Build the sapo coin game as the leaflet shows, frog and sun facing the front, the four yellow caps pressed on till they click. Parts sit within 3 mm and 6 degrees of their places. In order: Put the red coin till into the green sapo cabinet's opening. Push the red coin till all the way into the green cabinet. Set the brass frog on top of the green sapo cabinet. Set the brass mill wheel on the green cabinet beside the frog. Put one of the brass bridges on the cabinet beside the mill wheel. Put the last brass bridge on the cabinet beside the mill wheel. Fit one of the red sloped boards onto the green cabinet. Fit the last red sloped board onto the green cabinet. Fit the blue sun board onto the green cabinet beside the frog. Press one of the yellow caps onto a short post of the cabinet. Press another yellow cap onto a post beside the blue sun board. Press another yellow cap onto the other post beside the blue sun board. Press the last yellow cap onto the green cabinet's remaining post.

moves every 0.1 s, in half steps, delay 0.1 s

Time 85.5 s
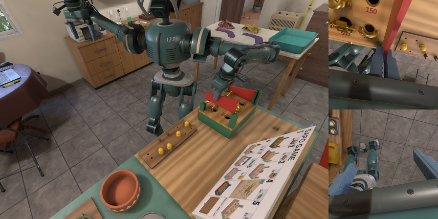C543 R397566465500600500408500540110e382546530 L554623402486598514425499434005e620587439

L500542500
L500544500
L502546500
L500548500
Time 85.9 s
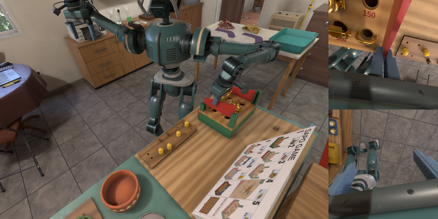C543 R397566465500600500408500540110e382546530 L554633402486598514425499434005e621586441

L500550500
L500546500
L500528500
L500510500
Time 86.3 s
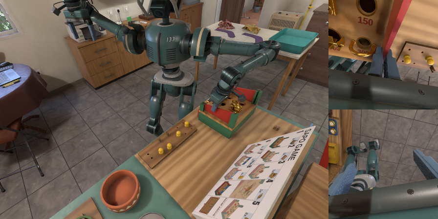C543 R397566465500600500408500540110e382545530 L554642402486598514425499434005e621586441

L500506500500500498500
hold
hold
L500506500500500500513
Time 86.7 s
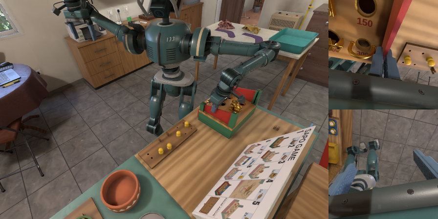C543 R397566465500600500408500540110e382546530 L554642402486598514425499434005e621586441

hold
hold
hold
L500494500
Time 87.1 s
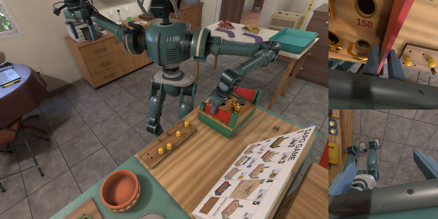C543 R397566465500600501408500540110e382546530 L554643402486598514425499434018e621587441

L500468500
L500440500
L504418499500502500500
L513412495498508500500
